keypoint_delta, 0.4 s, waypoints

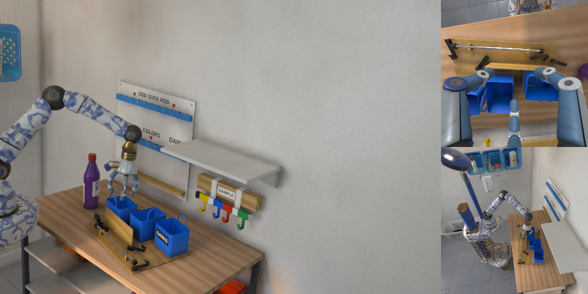R -326 749 1637, -11 99 -9, -23 6 97, 77, tips 0 -47 147, 40 23 147, -40 23 147. Base. Camera 1759, 3 30 95, 99 -11 0

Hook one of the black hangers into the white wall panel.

R511527518499499494506500505t500500500i500500500m500500500 B500500500
